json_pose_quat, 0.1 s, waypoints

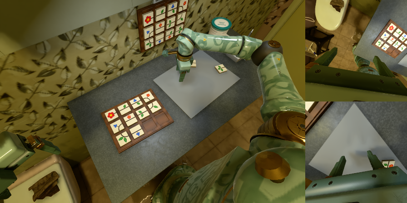R 479 -392 75, 0 -1 -100, 75 -66 0, 66. L 464 238 320, 0 0 -100, 0 -100 0, 110. Base. Camera 244 69 682, 33 -35 -88, -74 -67 -1
{"right": {"position": [0.479, -0.392, 0.075], "rotation": [0.003, 0.912, 0.411, 0.000], "gripper": 0.066}, "left": {"position": [0.464, 0.238, 0.320], "rotation": [0.000, 1.000, 0.000, 0.000], "gripper": 0.110}, "base": [0.000, 0.000, 0.000]}

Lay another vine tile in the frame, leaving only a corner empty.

{"right": {"position": [0.490, -0.499, 0.064], "rotation": [0.007, 0.924, 0.383, 0.000]}, "left": {"position": [0.464, 0.237, 0.320]}, "base": [0.000, 0.000, 0.001]}
